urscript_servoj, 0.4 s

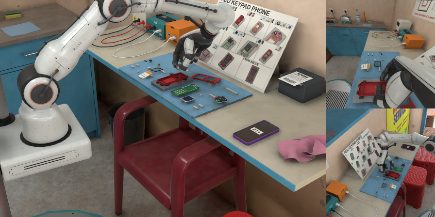R joints 2 43 66 -5 112 -112, 611 97 58, -49 -6 -87, 17 97 -16, 8, tips 25 44 154, 26 85 156, 9 62 105, -14 57 93, -30 56 84. Torso joints 449. Base. Camera -131 -1332 791, 37 79 -49, 90 -44 -2
servoj([0.0348, 0.7465, 1.1489, -0.0845, 1.9598, -1.9502])
rq_move(240)
set_thumb([0.025, 0.044, 0.154])
set_index([0.026, 0.085, 0.156])
set_middle([0.009, 0.062, 0.105])
set_ring([-0.014, 0.057, 0.093])
set_little([-0.030, 0.056, 0.084])
set_torso([0.449])
set_base([0.000, 0.000, 0.0000])

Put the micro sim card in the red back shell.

servoj([0.0136, 0.6225, 1.2981, 0.0039, 1.6533, -1.5743])
rq_move(250)
set_thumb([0.025, 0.049, 0.155])
set_index([0.025, 0.083, 0.157])
set_middle([0.009, 0.061, 0.106])
set_ring([-0.014, 0.057, 0.094])
set_little([-0.030, 0.055, 0.085])
